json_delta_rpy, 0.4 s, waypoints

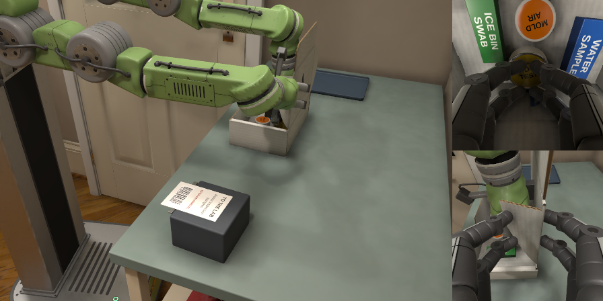R 648 -71 163, 25 87 -42, 96 -27 0, 32, tips 18 -25 147, 18 24 147, -18 23 147, -18 -21 147. L 652 17 41, 10 -2 -99, 28 96 0, 3, tips 19 9 146, 18 -9 146, -18 -10 147, -18 10 146. Base. Camera 621 -980 597, -11 83 -55, 99 13 0

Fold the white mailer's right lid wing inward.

{"right": {"position": {"x": 15.1, "y": 19.6, "z": -0.6}, "rotation": {"roll": -0.1, "pitch": 0.0, "yaw": -0.3}, "grip": 0.28, "thumb": {"thumb_x": 0.0, "thumb_y": -1.1, "thumb_z": -0.5}, "index": {"index_x": 0.0, "index_y": 2.0, "index_z": -0.5}, "middle": {"middle_x": 0.0, "middle_y": 1.3, "middle_z": 0.0}, "ring": {"ring_x": 0.0, "ring_y": 9.4, "ring_z": 0.0}}, "left": {"position": {"x": -1.9, "y": 0.8, "z": -8.1}, "rotation": {"roll": -0.1, "pitch": 0.1, "yaw": 0.0}, "grip": 0.09, "thumb": {"thumb_x": -0.3, "thumb_y": 3.6, "thumb_z": 1.7}, "index": {"index_x": 0.0, "index_y": -5.0, "index_z": 2.0}, "middle": {"middle_x": 0.0, "middle_y": -0.3, "middle_z": 0.0}, "ring": {"ring_x": 0.0, "ring_y": -0.6, "ring_z": 0.0}}, "base": {"forward": 0.0, "left": -0.1, "turn_left": 0.0}}
